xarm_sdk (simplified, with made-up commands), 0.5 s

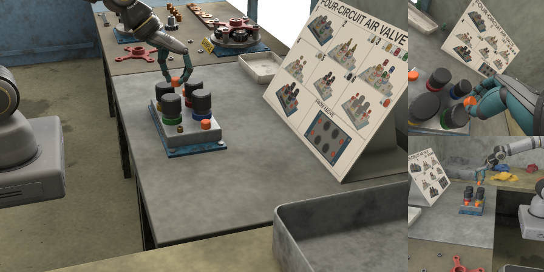R 454 -32 146, 1 0 -100, 91 -41 1, 15, tips 12 25 104, 20 54 105, 5 53 105. Base. Camera 253 -1029 562, 22 84 -49, 96 -27 -2
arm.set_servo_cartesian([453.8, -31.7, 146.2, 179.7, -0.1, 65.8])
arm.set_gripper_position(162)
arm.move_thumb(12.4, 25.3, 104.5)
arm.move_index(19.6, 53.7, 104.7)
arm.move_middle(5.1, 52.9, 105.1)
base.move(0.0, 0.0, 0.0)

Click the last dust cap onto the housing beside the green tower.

arm.set_servo_cartesian([446.5, -92.1, 87.5, 180.0, 0.1, 60.2])
arm.set_gripper_position(7)
arm.move_thumb(12.4, 37.6, 101.1)
arm.move_index(18.9, 48.9, 103.6)
arm.move_middle(4.9, 46.4, 102.4)
